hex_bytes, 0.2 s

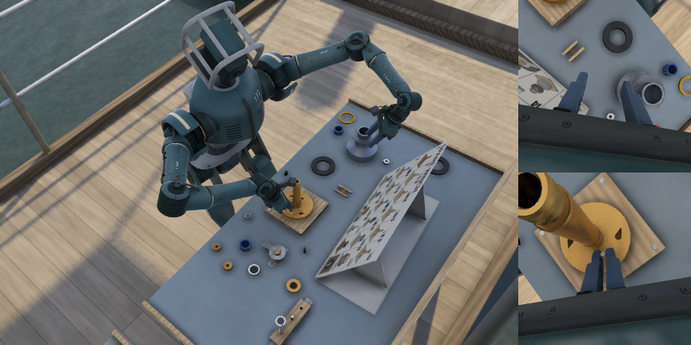R 17 1386 960, 45 87 20, 40 0 -91, 6. L 315 1251 1142, -50 87 5, 9 -1 100, 48. Base. Camera 1458, -5 78 63, 100 7 0

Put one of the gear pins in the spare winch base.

7BB7FD85D800800800FFF800800800800800800912800800800
